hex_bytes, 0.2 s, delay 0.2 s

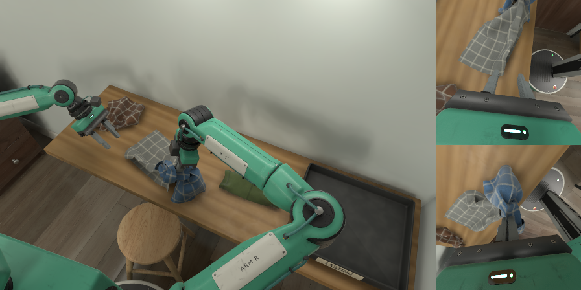R -117 780 494, -30 95 -7, 24 0 -97, 3. L -362 811 622, 52 82 -25, -44 1 -90, 42. Base. Camera 927, 0 80 60, 100 0 0

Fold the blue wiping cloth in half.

83E7E187D7FB80F7ACFFF8008008008008008009DC800800800
